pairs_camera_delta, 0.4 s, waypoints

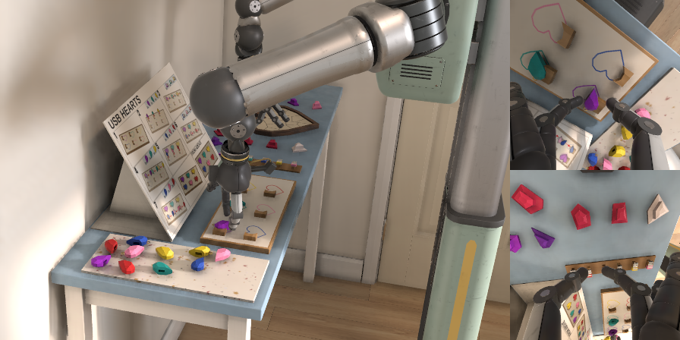R -20 -131 2022, -2 95 30, 97 9 -21, 19, tips 0 -19 145, 23 103 129, 0 18 146, -23 96 135. L -55 102 1637, -8 85 52, 27 52 -81, 34, tips 0 26 145, 23 -102 129, 0 -25 147, -23 -102 130. Base. Camera 1669, 5 -90 -44

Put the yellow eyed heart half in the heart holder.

R: position x=+0 y=+0 z=-1 rotation rx=+0.1 ry=-0.3 rz=-0.1 grip=+1 thumb thumb_x=+0 thumb_y=+0 thumb_z=+0 index index_x=+0 index_y=+0 index_z=+0 middle middle_x=+0 middle_y=+1 middle_z=+0 ring ring_x=+0 ring_y=+4 ring_z=-4 | L: position x=-11 y=-8 z=-25 rotation rx=-2.4 ry=+29.3 rz=+14.1 grip=+1 thumb thumb_x=+0 thumb_y=+0 thumb_z=+0 index index_x=+0 index_y=+0 index_z=+0 middle middle_x=+0 middle_y=+0 middle_z=+0 ring ring_x=+0 ring_y=+0 ring_z=+0 | base forward=+0 left=+0 turn_left=+0.0
